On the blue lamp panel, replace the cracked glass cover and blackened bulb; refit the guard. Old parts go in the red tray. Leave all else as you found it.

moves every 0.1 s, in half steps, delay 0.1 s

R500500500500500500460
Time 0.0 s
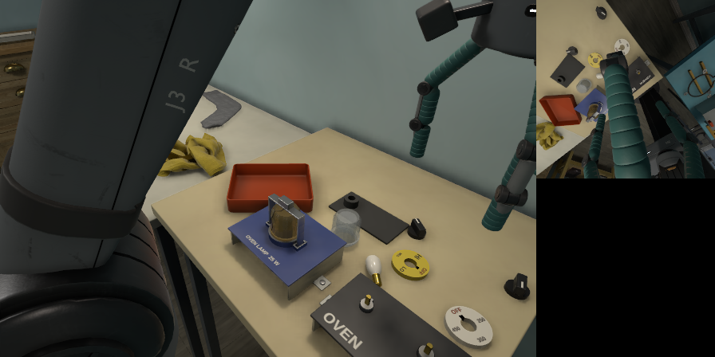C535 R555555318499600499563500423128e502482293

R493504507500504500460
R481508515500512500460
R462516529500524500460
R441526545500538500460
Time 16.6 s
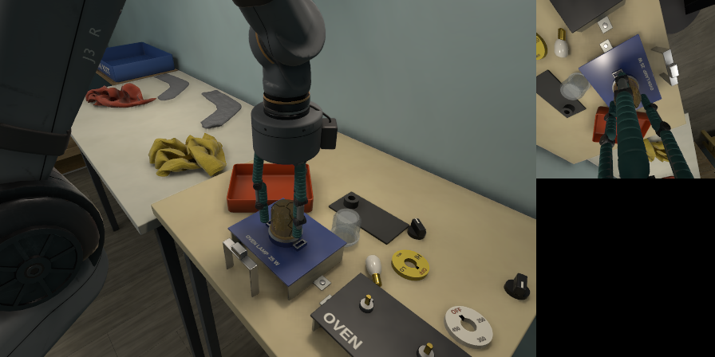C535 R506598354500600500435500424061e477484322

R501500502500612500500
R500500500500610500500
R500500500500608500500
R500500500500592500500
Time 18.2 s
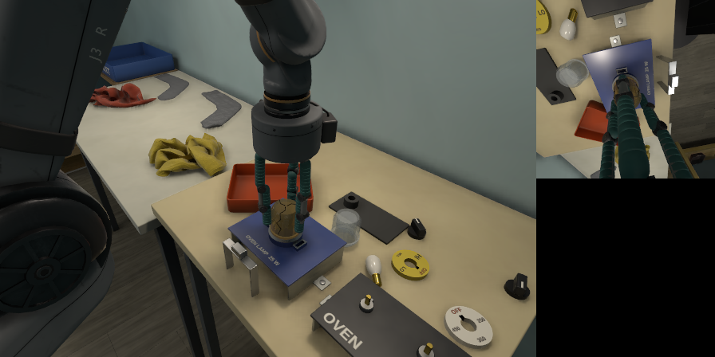C535 R506598355500600501475501403050e478484322

R501498497499390498500
R501498497498390497500
R502498496498390497500
R502498496501388497500
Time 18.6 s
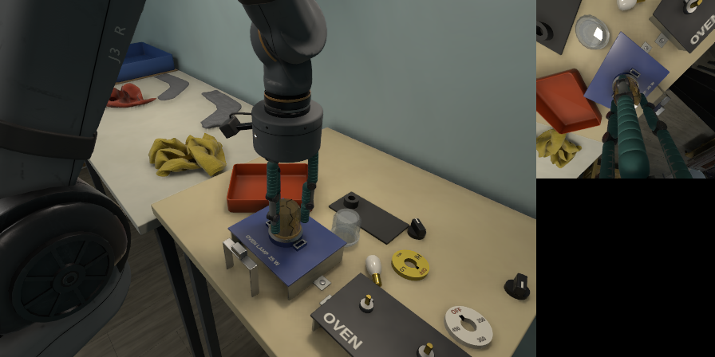C535 R506598355499600500555500417050e480483320

R503498498501390497500
R502498499501388497500
R502498499501388497500
R502498499501390497500
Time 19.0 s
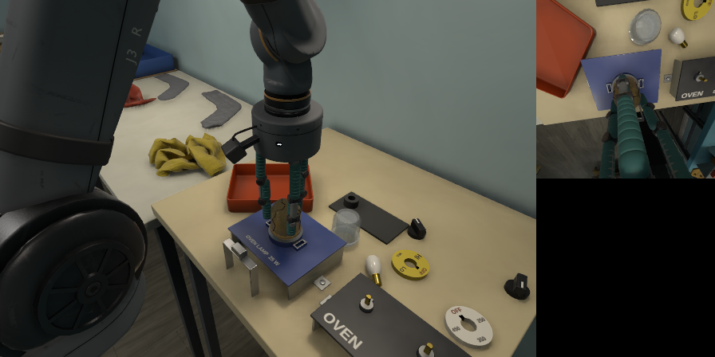C535 R506598355499600500599501485050e482483319

R502498499501388497500
R502498499501388497500
R502496499501388497500
R502496499499390498500
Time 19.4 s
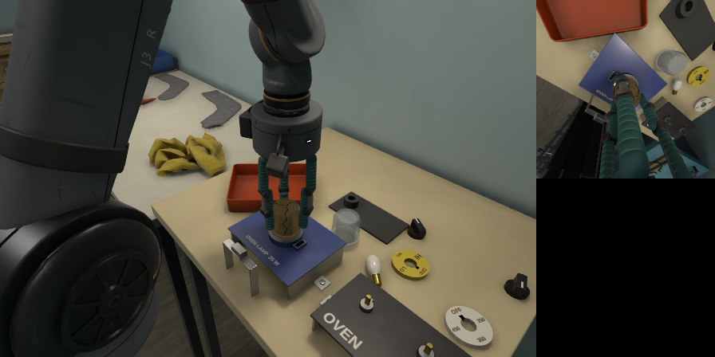C535 R506598354500600500578500563050e484483317

R501498502499388498500
R501498502500388500500e502500496
R500498500500394500500
R500496500499410498500
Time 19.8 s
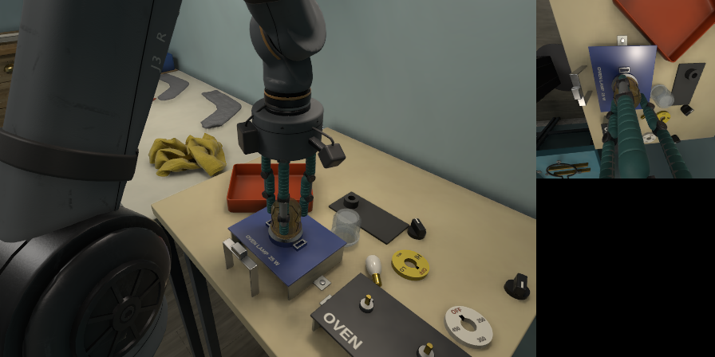C535 R506597355500600500506500600050e485483316

R500496500499428498500
R500498500500460500500
R500500500501488502500
hold
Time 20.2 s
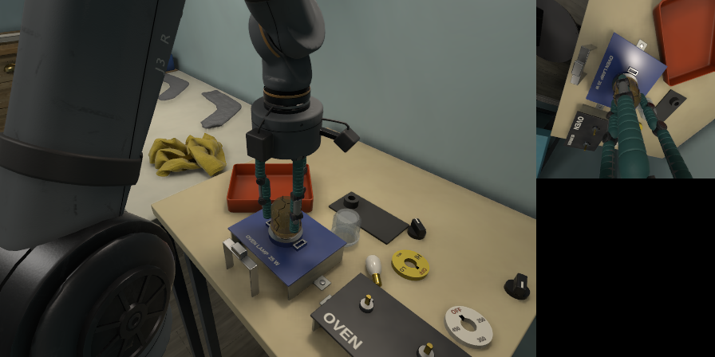C535 R506597355500600500464500593050e486484315

R500500500500500500500
hold
hold
R499488498500512500500
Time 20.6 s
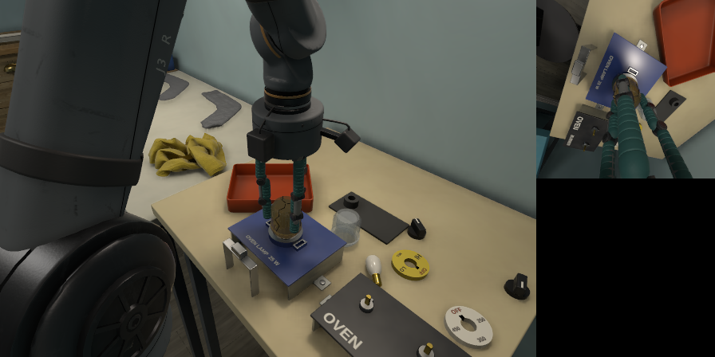C535 R506597355500600500463500593050e486484315

R499474498500526500500
R500452500500544500500
R499438503500562500500
R494440516500572500500
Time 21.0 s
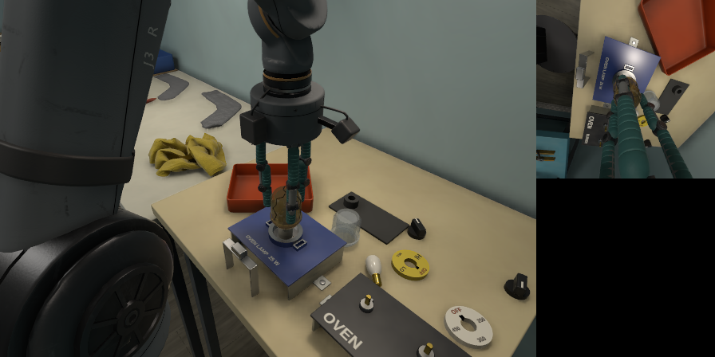C535 R506589355500600500488500599050e484482312

R488452536499576503500
R480476565499576503500
R472498589500576500500
R467510604500578500500
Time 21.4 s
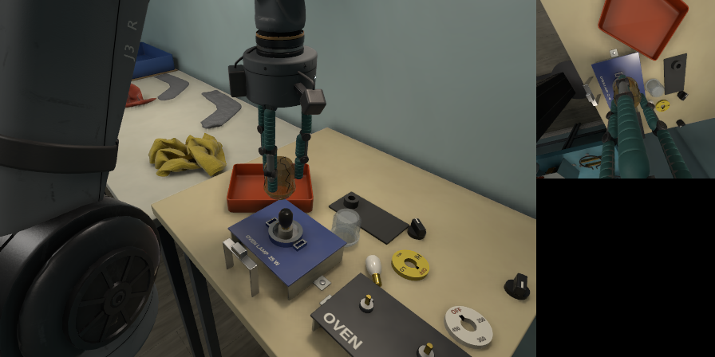C535 R503581365499600500544500590050e480481315

R464512608502578499500
R468516606502576499500
R471524599503576501500
R476546582503578501500
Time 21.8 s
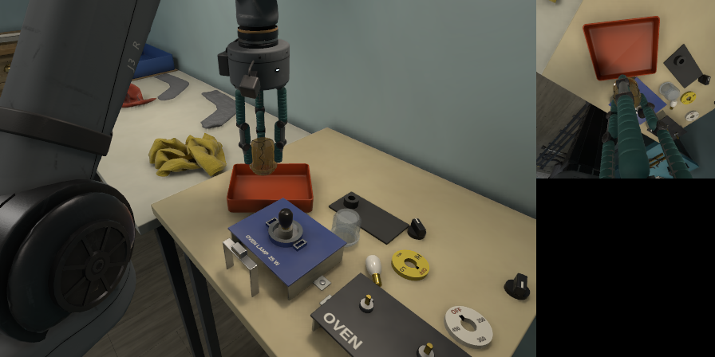C535 R495584387500600499586501551050e476490333

R484568560504578500500
R490584537504576500500
R495590522503576501500
R498576511503576501500
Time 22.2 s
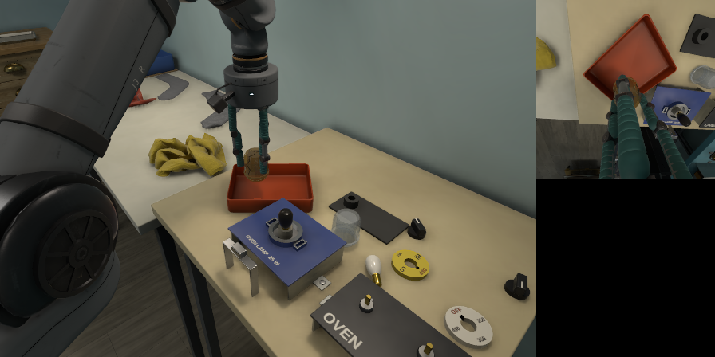C535 R491599399500600499600500495050e473502346

R500552507502568499500
R501528502502552499500
R502512499502534499500
R502504499500516500500
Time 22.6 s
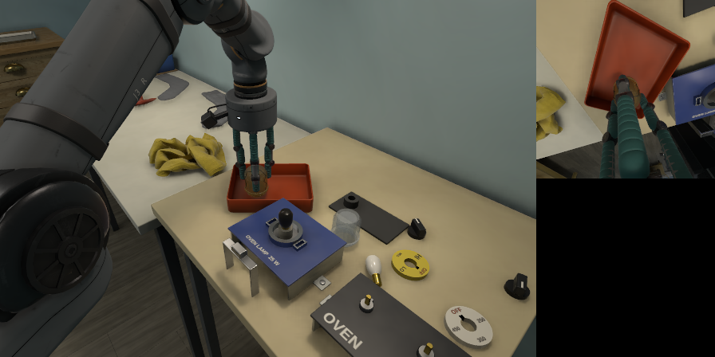C535 R491610400500600500588500452050e473508351

hold
R500500500500500500500
hold
hold
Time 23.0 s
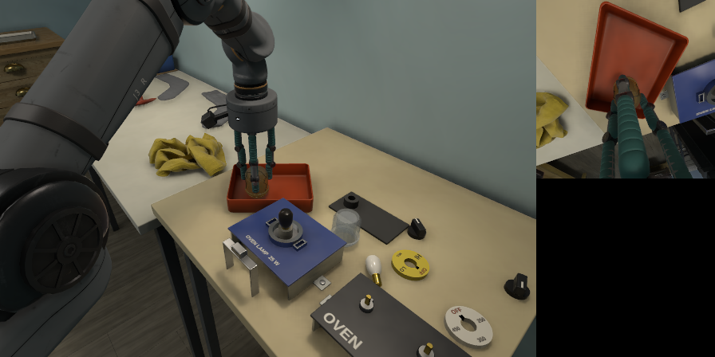C535 R491610400500600500586500448050e473508351

R499500498500500500513
hold
R500500500
hold
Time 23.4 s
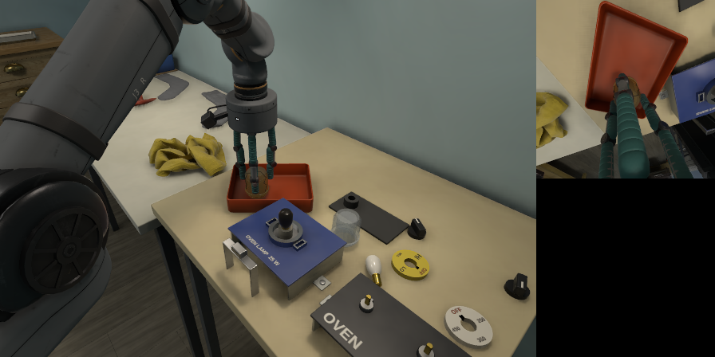C535 R491610400500600500586500448060e473508351

hold
hold
R500488500500516500500
R500474500500536500500
R500452500501562502500
